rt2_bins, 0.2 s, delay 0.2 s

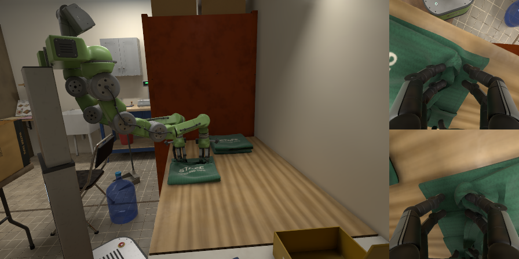R 634 -212 35, 13 10 -99, -78 -61 -17, 37, tips 18 -24 147, 18 29 146, -18 29 146, -18 -24 146. L 509 -105 36, 2 4 -100, 30 95 5, 31, tips 19 24 147, 18 -23 147, -18 -24 146, -18 24 147. Base. Camera -188 -1091 533, 63 74 -25, 75 -65 -5

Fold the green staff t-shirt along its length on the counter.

0 130 130 133 130 126 132 168 128 127 128 128 128 128 128 129 128 128 127 128 129 130 132 131 127 122 175 128 129 128 128 126 128 128 127 128 128 129 128 128 128 128
